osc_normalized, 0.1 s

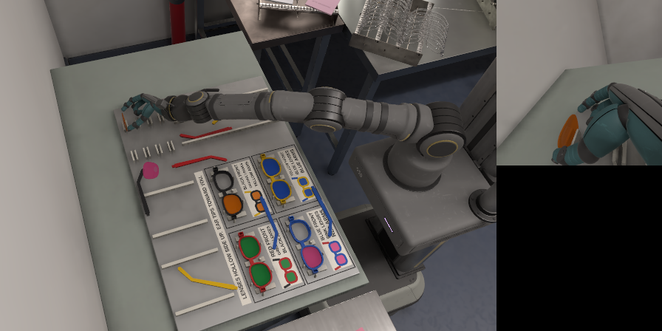R 697 -384 47, 86 7 -50, 1 -99 -11, 40, tips 13 3 104, 13 75 105, 5 36 63. Base. Camera 755 419 1088, -25 -46 -85, -93 35 9

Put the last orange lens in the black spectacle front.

[0.009, -0.002, -0.016, 0.000, 0.000, 0.000, 0.02, 0.000, 0.000, 0.000, 0.000, 0.000, 0.000, 0.000, 0.000, 0.000, 0.000, 0.000, 0.000]
